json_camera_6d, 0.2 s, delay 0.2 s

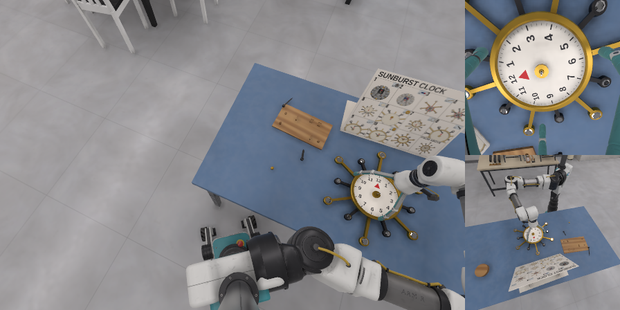R 600 151 876, 1 36 93, -95 29 -10, 175, tips 0 -108 192, 95 55 191, -94 54 192. Base. Camera 1756, -1 -36 -93
{"arm": {"position": [0.600, 0.151, 0.876], "rotation": [0.305, 0.886, -0.348, -0.952, 0.287, -0.104], "gripper": 0.175, "thumb": [0.000, -0.108, 0.192], "index": [0.095, 0.055, 0.191], "middle": [-0.094, 0.054, 0.192]}, "base": [0.000, 0.000, 0.000]}

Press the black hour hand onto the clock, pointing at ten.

{"arm": {"position": [0.545, 0.120, 0.888], "rotation": [0.648, 0.707, -0.283, -0.762, 0.606, -0.230], "gripper": 0.170, "thumb": [0.000, -0.090, 0.200], "index": [0.078, 0.045, 0.200], "middle": [-0.078, 0.045, 0.199]}, "base": [0.000, 0.000, 0.000]}
